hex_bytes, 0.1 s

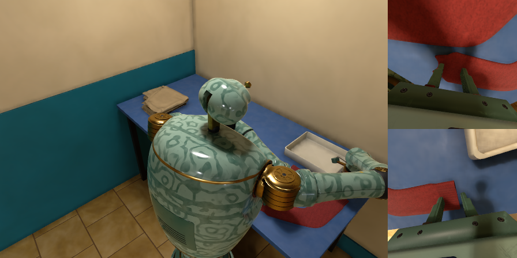R 624 956 742, -7 100 -6, 80 9 59, 40. L 302 951 695, 0 100 0, 94 0 -34, 41. Base. Camera 1778, -2 61 80, 100 4 0

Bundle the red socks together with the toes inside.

800800800800800800A2480480280F800800800A1B800800800
